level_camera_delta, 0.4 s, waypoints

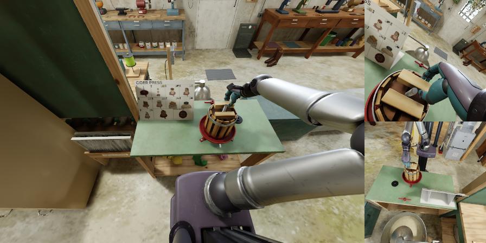R 262 496 496, -11 99 -1, -3 1 100, 24, tips 15 26 124, 24 65 125, 7 65 125, -10 43 56, -22 42 51. Base. Camera 772, 0 81 59, 100 0 0

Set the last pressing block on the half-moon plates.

R499514495502502500485t503527491i498487496m499487495r500500500l501499500 B500500500
